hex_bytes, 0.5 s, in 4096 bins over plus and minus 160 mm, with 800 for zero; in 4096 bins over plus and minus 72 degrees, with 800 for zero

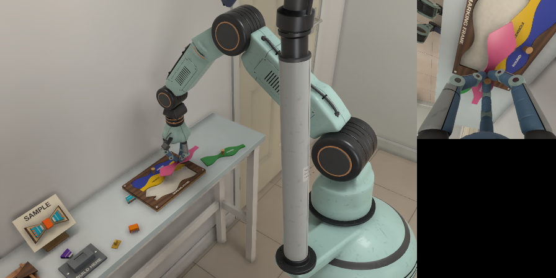R -144 862 1054, -1 100 0, -67 -1 74, 5, tips 0 -8 146, 10 5 146, -11 6 146. Base. Camera 927, -3 60 80, 100 5 0

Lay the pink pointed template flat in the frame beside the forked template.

B4974A8AF7FD800843F918008008008008008008048127FD800800800
